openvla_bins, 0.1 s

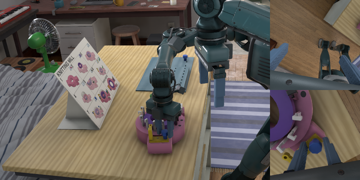R 103 146 1267, 10 88 46, 79 21 -57, 34. L 178 -2 863, 10 88 46, -11 -45 89, 110. Base. Camera 800, -10 -88 -46

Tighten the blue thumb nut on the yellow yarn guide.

128 128 128 128 128 128 79 128 128 128 128 128 128 255 128 128 128
